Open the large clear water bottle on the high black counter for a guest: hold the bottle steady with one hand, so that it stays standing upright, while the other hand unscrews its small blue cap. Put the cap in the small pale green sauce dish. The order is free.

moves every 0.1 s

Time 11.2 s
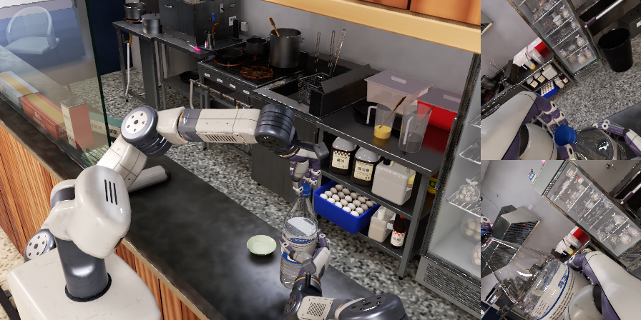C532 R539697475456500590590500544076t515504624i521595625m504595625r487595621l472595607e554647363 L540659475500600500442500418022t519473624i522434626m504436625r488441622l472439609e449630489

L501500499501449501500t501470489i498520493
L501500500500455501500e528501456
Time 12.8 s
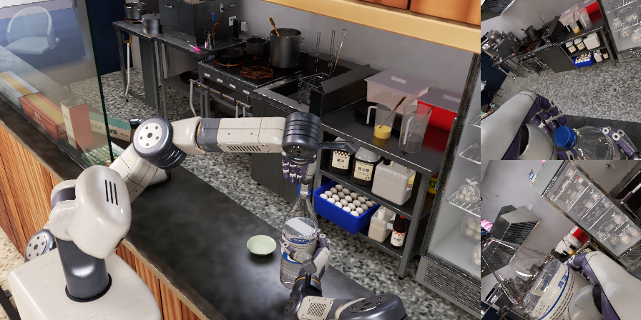C532 R539697475456500590590500544076t515504624i521594625m504594625r488595622l472595607e554647363 L540659474500600500485500401036t517479624i521427626m504428625r488429622l472427609e459630475

L500500501500544500500e472498539
L500499501499550500500t499499500i500501500
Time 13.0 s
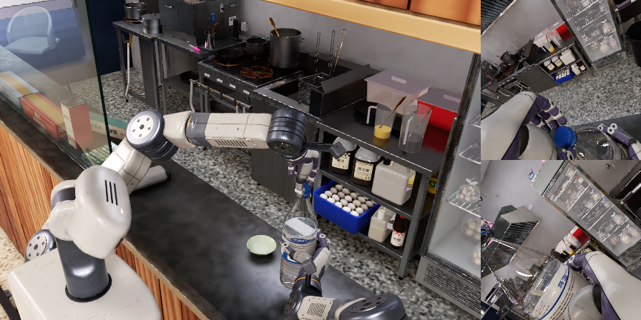C532 R539697475456500590590500544076t515504624i521594625m504594625r488595622l472595607e554647363 L540659474500600500456500410036t516479624i521427626m504428625r488428622l472426609e453629483

L499499500499552500500
L500499500500552500500e480517540
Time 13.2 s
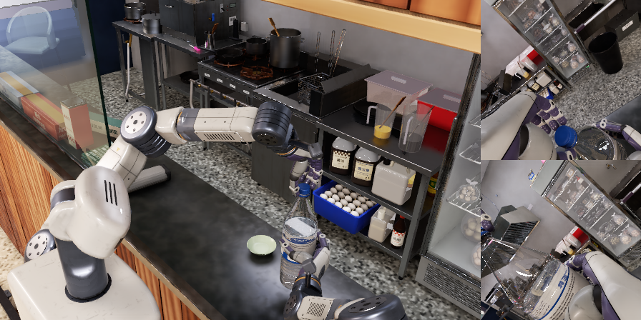C532 R539697475456500590590500544076t515504624i521594625m504594625r488595622l472595607e554647363 L540658474500600500427500432035t515479624i521428626m504428625r488427622l472426609e448632491

L500500500500552500500
L500500500499551500500
